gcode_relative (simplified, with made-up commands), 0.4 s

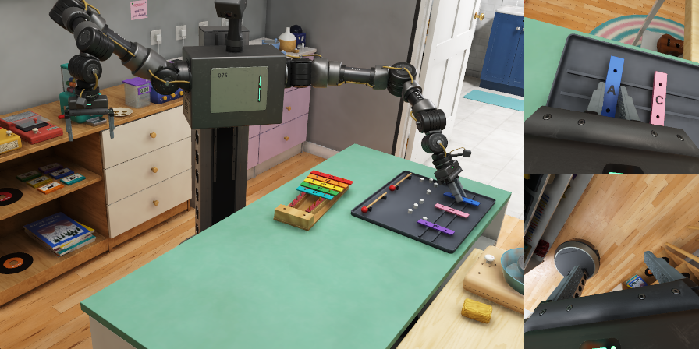R 350 -527 1027, 0 0 -100, 0 -100 0, 110. L 608 676 810, 50 35 -79, 57 -82 0, 24. Base. Camera 1994 -528 1688, -85 29 -44, 30 95 5

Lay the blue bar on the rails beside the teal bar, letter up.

T2 G91 G1 X-6.5 Y-37.5 Z59.6 A0.0 B-0.1 C0.2 S0.0
